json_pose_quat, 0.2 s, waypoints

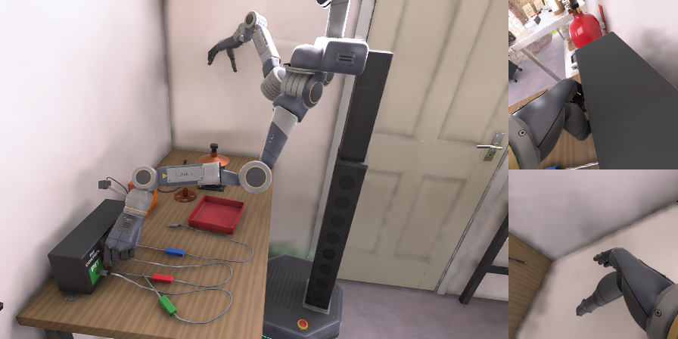R 496 -140 463, 20 -30 -93, 98 12 17, 96, tips 15 -12 123, 21 106 124, 4 106 125, -13 107 122, -28 104 102. L 457 634 31, 24 6 -97, 29 -96 1, 0, tips 15 -38 104, 19 -58 107, 7 -45 63, -10 -43 56, -22 -42 51. Base. Camera -53 1082 629, 26 -86 -45, -94 -32 7
{"right": {"position": [0.496, -0.140, 0.463], "rotation": [0.178, 0.660, 0.728, -0.043], "gripper": 0.096, "thumb": [0.015, -0.012, 0.123], "index": [0.021, 0.106, 0.124], "middle": [0.004, 0.106, 0.125], "ring": [-0.013, 0.107, 0.122], "little": [-0.028, 0.104, 0.102]}, "left": {"position": [0.457, 0.634, 0.031], "rotation": [0.015, -0.982, -0.145, -0.124], "gripper": 0.000, "thumb": [0.015, -0.038, 0.104], "index": [0.019, -0.058, 0.107], "middle": [0.007, -0.045, 0.063], "ring": [-0.010, -0.043, 0.056], "little": [-0.022, -0.042, 0.051]}, "base": [0.000, 0.000, 0.000]}

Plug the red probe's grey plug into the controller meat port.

{"right": {"position": [0.498, -0.139, 0.463], "rotation": [0.178, 0.660, 0.729, -0.044]}, "left": {"position": [0.459, 0.634, 0.031], "rotation": [0.011, -0.985, -0.117, -0.124], "thumb": [0.020, -0.053, 0.095], "index": [0.022, -0.043, 0.098], "middle": [0.007, -0.044, 0.063], "ring": [-0.010, -0.043, 0.055], "little": [-0.021, -0.041, 0.051]}, "base": [0.000, 0.000, -0.001]}
